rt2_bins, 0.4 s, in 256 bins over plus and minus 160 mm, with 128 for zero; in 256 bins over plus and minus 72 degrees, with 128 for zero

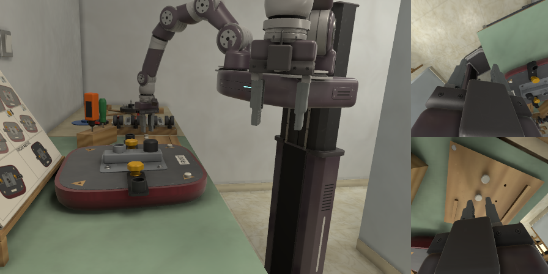R 297 -521 863, -1 0 -100, -95 -31 1, 28. L 298 403 1074, 0 1 -100, 70 -71 0, 58. Base. Camera 606 806 1156, -40 -89 -23, -92 40 4

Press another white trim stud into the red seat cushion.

0 128 128 126 128 128 128 178 128 128 128 128 128 128 98 128 128 128
